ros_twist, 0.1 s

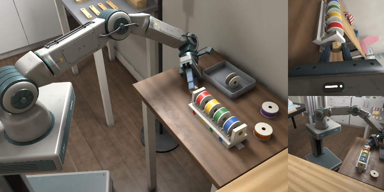R 628 142 836, -4 -96 -27, -44 -22 87, 31. Camera 438 -685 1591, 1 73 -68, 100 -5 -4

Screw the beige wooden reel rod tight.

twist: {linear: {x: 0.001, y: 0.002, z: 0.001}, angular: {x: 0.23, y: -0.43, z: -0.01}}
gripper: {position: 0.000}
